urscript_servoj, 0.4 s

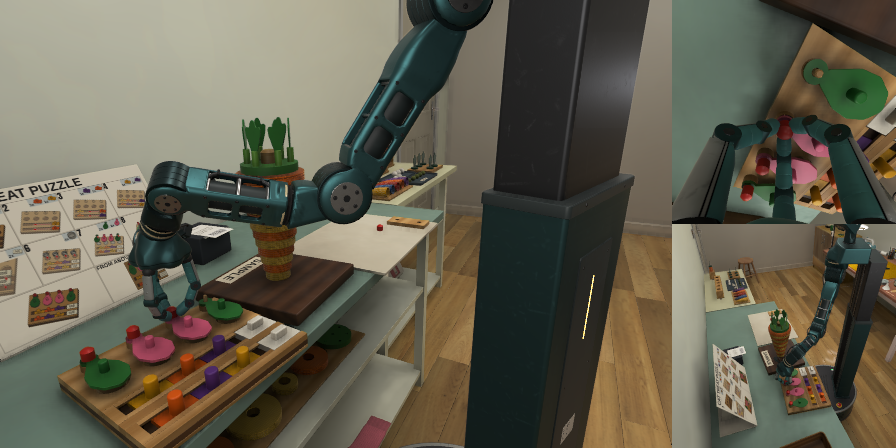R joints -61 26 78 -31 -78 -129, 362 400 821, 0 0 -100, -99 -17 0, 12, tips 0 -14 151, 14 8 151, -11 6 151. Torso joints 682. Base. Camera -342 603 1185, 72 -62 -30, -66 -75 -3
servoj([-1.0694, 0.4474, 1.3627, -0.5395, -1.3597, -2.2527])
rq_move(234)
set_thumb([0.000, -0.014, 0.151])
set_index([0.014, 0.008, 0.151])
set_middle([-0.011, 0.006, 0.151])
set_torso([0.682])
set_base([0.000, 0.000, 0.0000])

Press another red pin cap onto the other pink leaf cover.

servoj([-1.0673, 0.4588, 1.2513, -0.5505, -1.2782, -2.2044])
rq_move(233)
set_thumb([0.000, 0.007, 0.138])
set_index([-0.016, -0.009, 0.129])
set_middle([0.018, -0.011, 0.129])
set_base([0.000, 0.000, 0.0002])
